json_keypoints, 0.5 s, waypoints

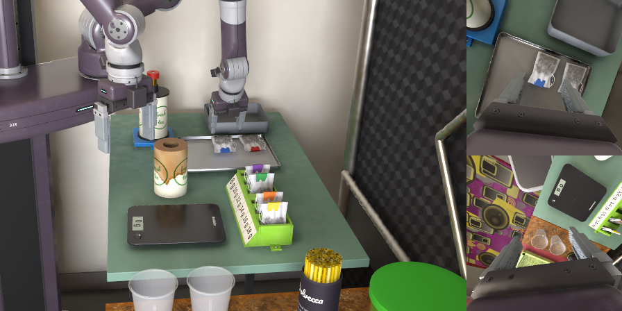R 344 49 281, 0 0 -100, 0 100 0, 94. L 67 585 83, -34 23 -91, 43 90 7, 71. Base. Camera 1303 -617 793, -64 64 -42, 69 72 5
{"right": {"points": [344.1, 48.7, 401.4, 344.1, -8.5, 281.4, 344.1, 105.5, 281.3]}, "left": {"points": [107.4, 557.1, 192.6, 86.2, 625.8, 86.3, 47.2, 543.6, 80.1]}, "base": [0.0, 0.0, 0.000]}

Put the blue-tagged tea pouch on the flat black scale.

{"right": {"points": [344.3, 48.7, 401.2, 344.2, -8.4, 281.3, 344.2, 105.6, 281.1]}, "left": {"points": [83.1, 569.9, 183.2, 67.6, 637.6, 75.2, 15.5, 562.6, 74.3]}, "base": [0.0, 0.5, -0.001]}
